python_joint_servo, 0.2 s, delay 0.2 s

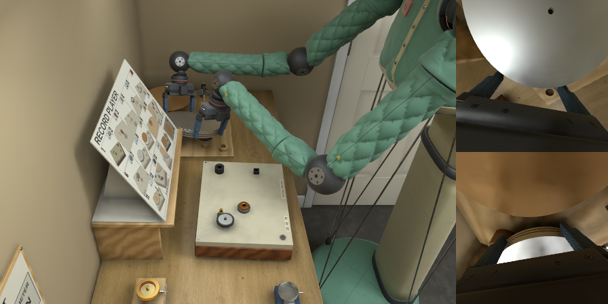R joints 29 22 -16 69 54 -90 62, 858 -309 872, 0 46 -89, -82 -51 -26, 110. L joints 29 2 -52 86 8 -100 -3, 724 -129 901, 24 14 -96, -76 -59 -28, 110. Torso joints 942. Base. Camera 662 1109 1790, -1 -79 -62, -100 -2 4
right.servo_j([0.512, 0.385, -0.283, 1.201, 0.934, -1.567, 1.083])
right.gripper.move(0.110)
left.servo_j([0.513, 0.034, -0.905, 1.502, 0.135, -1.744, -0.044])
left.gripper.move(0.110)
torso.move(0.942)
base.move(0.000, 0.000, 0.000)

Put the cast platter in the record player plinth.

right.servo_j([0.520, 0.377, -0.296, 1.244, 0.927, -1.602, 1.120])
left.servo_j([0.510, 0.053, -0.881, 1.544, 0.154, -1.713, -0.055])
